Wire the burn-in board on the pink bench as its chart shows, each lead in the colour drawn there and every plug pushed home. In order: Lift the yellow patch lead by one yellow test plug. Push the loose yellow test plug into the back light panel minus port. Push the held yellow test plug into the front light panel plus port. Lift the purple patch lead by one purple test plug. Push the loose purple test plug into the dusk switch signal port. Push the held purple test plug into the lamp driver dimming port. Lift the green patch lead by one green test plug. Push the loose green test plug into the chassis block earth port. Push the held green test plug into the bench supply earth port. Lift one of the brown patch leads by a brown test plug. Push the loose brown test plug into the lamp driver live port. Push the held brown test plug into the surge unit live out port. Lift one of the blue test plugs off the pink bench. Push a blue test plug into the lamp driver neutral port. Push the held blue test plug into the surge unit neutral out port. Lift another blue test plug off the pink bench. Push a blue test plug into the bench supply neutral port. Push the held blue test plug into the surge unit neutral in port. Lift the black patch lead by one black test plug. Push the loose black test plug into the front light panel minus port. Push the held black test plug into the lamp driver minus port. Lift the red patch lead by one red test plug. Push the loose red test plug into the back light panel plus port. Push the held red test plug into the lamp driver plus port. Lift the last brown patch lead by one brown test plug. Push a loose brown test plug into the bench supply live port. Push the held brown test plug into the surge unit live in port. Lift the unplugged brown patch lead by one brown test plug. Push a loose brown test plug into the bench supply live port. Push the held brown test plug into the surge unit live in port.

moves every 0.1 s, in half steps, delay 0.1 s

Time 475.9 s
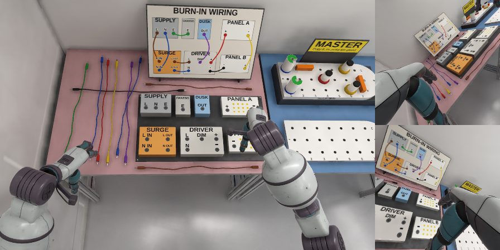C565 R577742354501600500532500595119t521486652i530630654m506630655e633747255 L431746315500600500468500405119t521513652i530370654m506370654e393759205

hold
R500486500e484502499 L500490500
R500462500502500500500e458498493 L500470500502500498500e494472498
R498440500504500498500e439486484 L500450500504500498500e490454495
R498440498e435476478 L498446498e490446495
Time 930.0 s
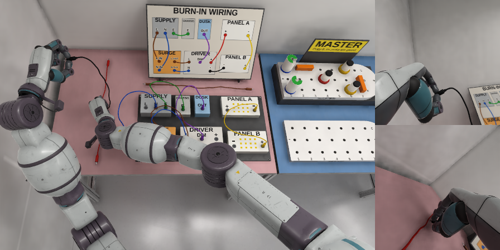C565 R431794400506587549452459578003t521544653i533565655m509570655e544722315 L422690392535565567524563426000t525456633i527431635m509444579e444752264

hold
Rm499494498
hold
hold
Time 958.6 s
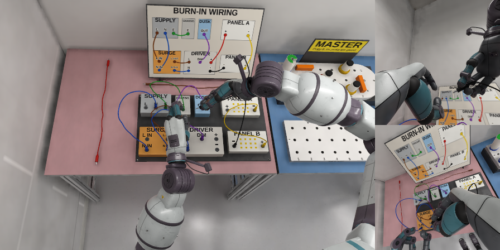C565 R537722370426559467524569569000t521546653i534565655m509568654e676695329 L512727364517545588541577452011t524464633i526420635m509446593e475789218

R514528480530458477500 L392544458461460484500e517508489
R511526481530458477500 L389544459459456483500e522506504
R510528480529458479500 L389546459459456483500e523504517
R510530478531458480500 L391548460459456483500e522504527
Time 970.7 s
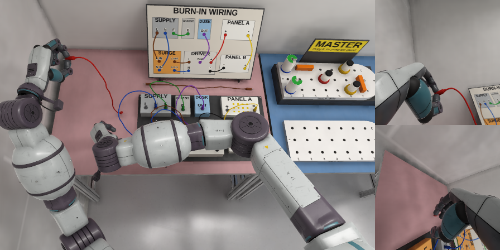C565 R451765356534587536427500568033t521532653i534584655m509585654e565705335 L422690391535565567524563426000t524455632i527430635m509444578e437750258

hold
hold
hold
hold
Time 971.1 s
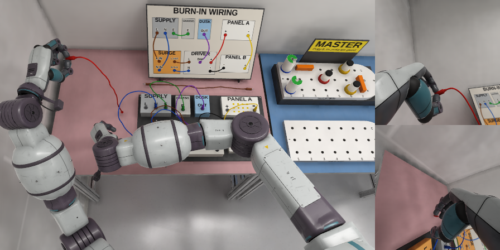C565 R451765356534587536427500568033t521532653i534584655m509585654e565705335 L422690391535565567524563426000t524455633i527430635m509444578e437750258

hold
hold
hold
hold
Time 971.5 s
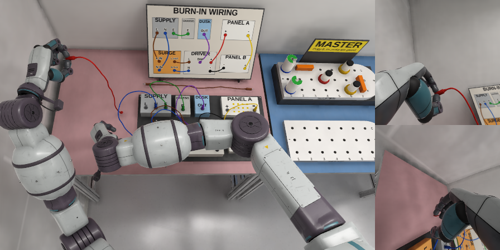C565 R451765356534587536427500568033t521532653i534584655m509585654e565705335 L422690391535565567524563426000t524455633i527430635m509444578e437750258

hold
hold
hold
hold
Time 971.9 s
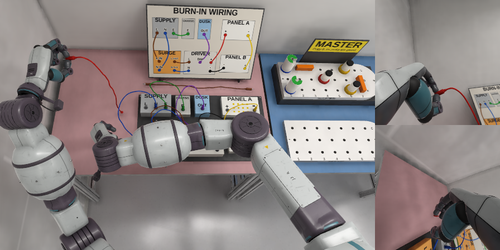C565 R451765356534587536427500568033t521532653i534584655m509585654e565705335 L422690391535565567524563426000t524455633i527430635m509444578e437750258

hold
hold
hold
hold
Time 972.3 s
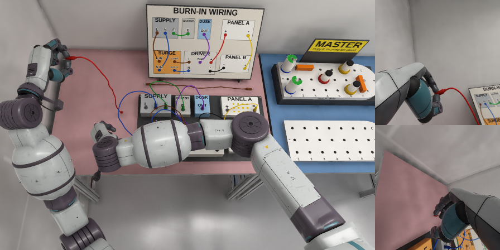C565 R451765356534587536427500568033t521532653i534584655m509585654e565705335 L422690391535565567524563426000t524455633i527430635m509444578e437750258

hold
hold
R490508511506502502500
R474518524511506504500
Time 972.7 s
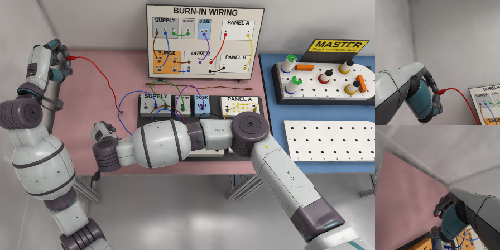C565 R451765356533587537427500568033t521532653i534584655m509585654e565705335 L422690391535565567524563426000t524455633i527430635m509444578e437750258

R456532543520510510500e461544466
R448542560527512512500e455560455
R459556576535516515500e459574451
R476560589539516516500e466568453 L499500502
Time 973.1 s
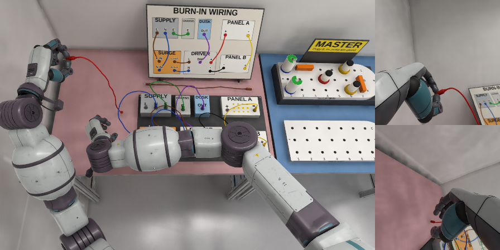C565 R442772366532583546433485572033t521531653i534584655m509585654e558712329 L422690391535565567524563426000t524455633i527430635m509444578e437750258

R498562593537514516500e484572458
R516554589533512514500e495556468
R525550576524508511500
R528546564517504506500
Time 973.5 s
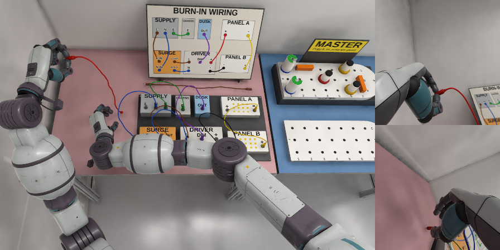C565 R442783385530574560443463574033t521531653i534585655m509585654e553725320 L422690392535565567524563426000t524455633i527430635m509444578e437750259

R526542552509502503500
R525538543
R521530535
R517524528
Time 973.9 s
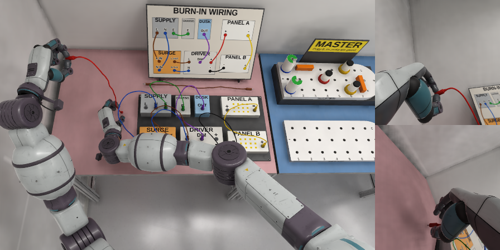C565 R447791395530571564445458572033t521531653i534585655m509585654e554729319 L422690392535565567524563426000t524455633i527430635m509444578e437750258

R511514517
hold
hold
hold
hold
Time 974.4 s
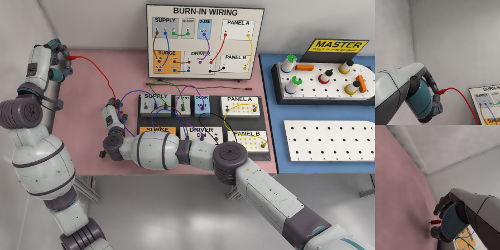C565 R449794398529571564445458572033t521531653i534585655m509585654e555730319 L422689392535565567524563426000t524455633i527430635m509444578e437750258

hold
hold
hold
hold
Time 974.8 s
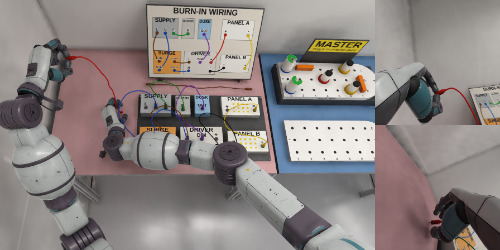C565 R449794398529571564445458572033t521531653i534584655m509585654e555730319 L422690392535565567524563426000t524455633i527430635m509444578e437750258

hold
hold
hold
hold
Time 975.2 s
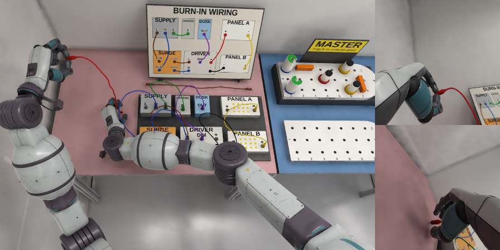C565 R449794398529571564445458572033t521531653i534585655m509585654e555730319 L422690392535565567524563426000t524455633i527430635m509444578e437750258

R500500489
R499500478t500504500i500498500m500498500
R501500481t500507500i500495500m500495500
Ri500495500
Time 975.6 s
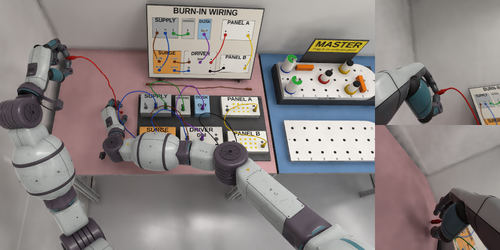C565 R449794396529571564445458572032t521532653i534584655m509584654e556730319 L422690392535565567524563426000t524455633i527430635m509444578e437750258

Rt500505500i500495500m500495500
Rt500505500i500495500m500495500
Rt500505500i500495500m500495500
Rt500505500i500494500m500495500
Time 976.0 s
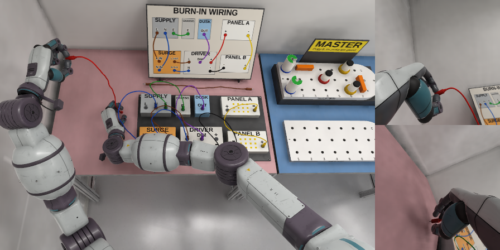C565 R449794395529571564445458572017t522540654i534577655m509578654e556731319 L422690392535565567524563426000t524455633i527430635m509444578e437750258

Rt500505500i500494500m500495500
Rt500505500i500494500m500495500
Rt500505500i500494500m500495500
Rt500501500i500498500m500499500
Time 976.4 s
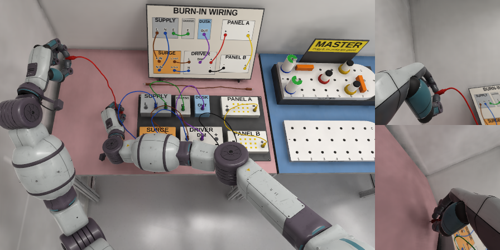C565 R449794395529571564445458572005t522545654i534570655m509572655e556731319 L422690392535565567524563426000t524455633i527430635m509444578e437750258

Rt500505498i499498499m500499499
Rt501509497i499497498m500497498
Rt501511496i499496498m500495497
Rt501509497
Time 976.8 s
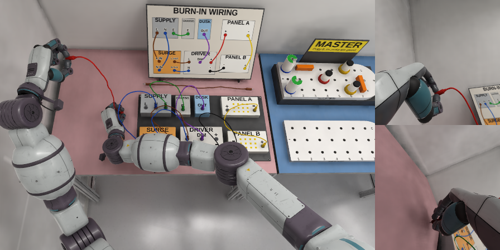C565 R449794395529571564445458572002t522547653i533568655m509571655e556731319 L422690392535565567524563426000t524455633i527430635m509444578e437750258

Rt500509497i499496499m499494498
hold
hold
hold
